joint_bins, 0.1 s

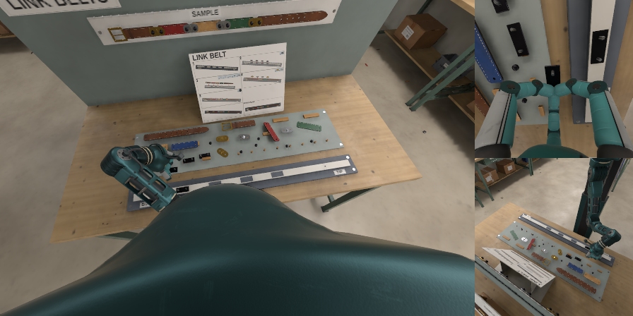R joints -45 20 103 -46 -108 -119, 422 227 50, 5 -3 -100, -80 60 -6, 0, tips 0 -8 136, 8 5 136, -7 4 136. Torso joints 695. Base. Head -8 62. Camera 93 -9 713, 46 -7 -89, -15 -99 0

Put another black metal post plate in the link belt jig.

130 117 144 124 129 121 0 128 128 128 128 128 128 128 128 128 128 128 128 128 128 128
